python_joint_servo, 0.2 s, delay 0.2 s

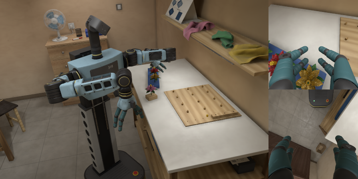R joints 111 33 -95 86 -73 98 143, 504 -139 327, 0 0 -100, 0 100 0, 112, tips 19 -66 131, 19 66 131, -19 66 131, -19 -66 131. L joints 85 57 111 117 -41 -88 -19, -53 668 149, 19 61 -77, 95 -30 0, 26, tips 19 21 131, 19 -21 131, -19 -21 131, -19 21 131. Torso joints 727. Base. Camera 1199 -626 956, -69 53 -48, 64 76 -8
right.servo_j([1.937, 0.582, -1.663, 1.499, -1.274, 1.703, 2.493])
right.gripper.move(0.112)
right.move_thumb(0.019, -0.066, 0.131)
right.move_index(0.019, 0.066, 0.131)
right.move_middle(-0.019, 0.066, 0.131)
right.move_ring(-0.019, -0.066, 0.131)
left.servo_j([1.488, 1.000, 1.931, 2.036, -0.718, -1.532, -0.331])
left.gripper.move(0.026)
left.move_thumb(0.019, 0.021, 0.131)
left.move_index(0.019, -0.021, 0.131)
left.move_middle(-0.019, -0.021, 0.131)
left.move_ring(-0.019, 0.021, 0.131)
torso.move(0.727)
base.move(0.000, 0.000, 0.000)

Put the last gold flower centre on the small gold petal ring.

right.servo_j([1.938, 0.582, -1.662, 1.499, -1.273, 1.704, 2.493])
left.servo_j([1.546, 0.699, 1.966, 2.201, -0.686, -1.572, -0.457])
left.gripper.move(0.025)
left.move_thumb(0.019, 0.020, 0.131)
left.move_index(0.019, -0.020, 0.131)
left.move_middle(-0.019, -0.020, 0.131)
left.move_ring(-0.019, 0.020, 0.131)
